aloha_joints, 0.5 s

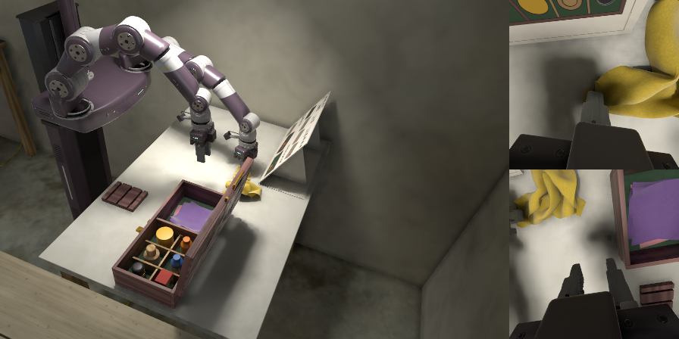R joints -13 33 24 82 -1 37 14, 512 -90 175, 8 0 -100, 1 -100 0, 34. L joints -10 87 -2 42 2 52 -7, 612 86 15, 1 -3 -100, -27 -96 2, 0. Torso joints 764. Base. Camera 972 -1059 1060, -20 73 -66, 93 35 11
[-0.174, 1.518, -0.034, 0.735, 0.032, 0.907, -0.122, 0.00, -0.223, 0.577, 0.413, 1.429, -0.025, 0.644, 0.237, 0.37, 0.764, 0.000, 0.000, 0.000]

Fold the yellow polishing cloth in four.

[-0.127, 1.485, -0.006, 0.783, 0.027, 0.869, -0.106, 0.03, -0.223, 0.579, 0.412, 1.427, -0.025, 0.646, 0.237, 0.37, 0.764, 0.000, 0.000, 0.000]
